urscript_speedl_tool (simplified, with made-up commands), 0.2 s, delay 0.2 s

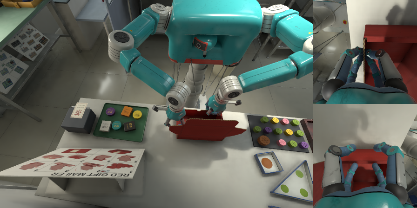R 62 653 310, 0 100 0, 75 0 66, 55, tips 0 -34 123, 34 0 123, 0 35 122, -34 0 122. L 251 681 367, -9 100 4, 66 9 -74, 0, tips 0 6 122, 7 0 123, 0 -8 122, -7 0 122. Base. Camera 732, -3 85 52, 100 4 0

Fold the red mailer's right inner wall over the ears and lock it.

right: speedl(in_tool([0.000, 0.000, -0.006, 0.00, 0.00, 0.00]), a=5)
right: rq_move(134)
right: set_thumb([0.000, -0.026, 0.000])
right: set_index([0.023, 0.000, 0.000])
right: set_middle([0.000, 0.021, 0.002])
right: set_ring([-0.021, 0.000, 0.001])
left: speedl(in_tool([0.000, 0.000, 0.000, 0.00, 0.00, 0.00]), a=5)
left: rq_move(255)
left: set_thumb([0.000, 0.025, 0.027])
left: set_index([0.030, 0.000, 0.060])
left: set_middle([0.000, -0.035, 0.055])
left: set_ring([-0.025, 0.000, 0.070])
set_base([0.000, 0.000, 0.00])
